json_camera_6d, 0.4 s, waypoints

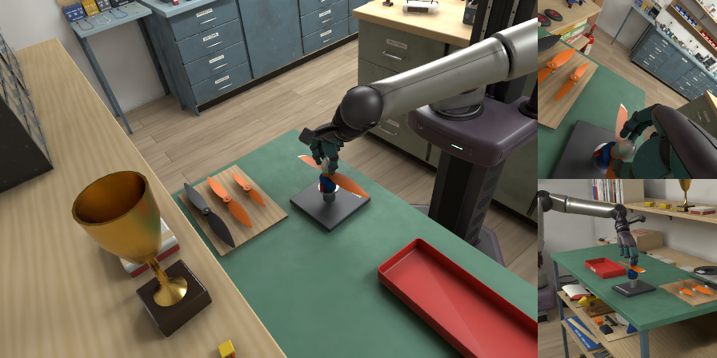R 138 -36 873, 14 73 66, -39 -58 72, 31, tips 15 24 125, 24 69 125, 6 70 125, -10 40 66, -21 39 60. Camera 711, -15 -73 -67
{"arm": {"position": [0.138, -0.036, 0.873], "rotation": [-0.909, 0.361, -0.208, -0.393, -0.575, 0.718], "gripper": 0.031, "thumb": [0.015, 0.024, 0.125], "index": [0.024, 0.069, 0.125], "middle": [0.006, 0.070, 0.125], "ring": [-0.010, 0.040, 0.066], "little": [-0.021, 0.039, 0.060]}}

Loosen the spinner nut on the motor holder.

{"arm": {"position": [0.139, -0.034, 0.875], "rotation": [-0.975, 0.000, 0.224, 0.164, -0.681, 0.714], "gripper": 0.019, "thumb": [0.015, 0.027, 0.124], "index": [0.024, 0.062, 0.125], "middle": [0.006, 0.061, 0.125], "ring": [-0.010, 0.040, 0.066], "little": [-0.021, 0.039, 0.060]}}
